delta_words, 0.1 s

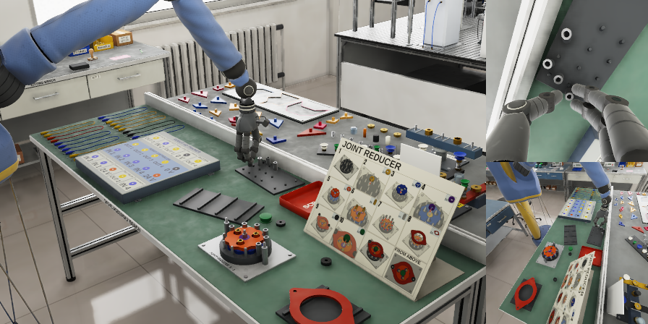R -21 858 1941, 0 100 0, -53 0 -85, 14, tips 0 -19 176, 15 18 178, -15 17 178. Base. Camera 905, -2 41 91, 100 6 0

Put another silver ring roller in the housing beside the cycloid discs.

R down 4 tipaway 0 close 8t500503500i500496500m500497500 B500500500
